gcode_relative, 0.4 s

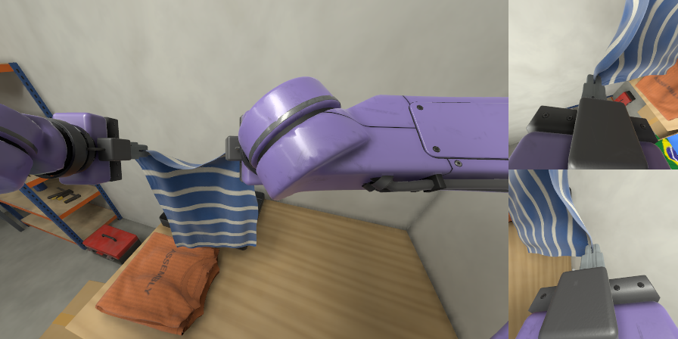R 433 -49 1402, 87 10 -49, 50 -9 86, 2. L 478 164 1397, 85 -16 -50, -49 9 -87, 2. Base. Head -10 35. Camera 140 -15 1564, 80 -14 -58, -17 -98 0

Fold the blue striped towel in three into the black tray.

T1 G91 G1 X0.3 Y-0.9 Z0.0 A0.0 B0.0 C0.0 S4.7
T2 G91 G1 X0.6 Y-0.5 Z0.0 A0.0 B0.0 C0.0 S3.2
M100 (base) 23.6 1.0 5.0
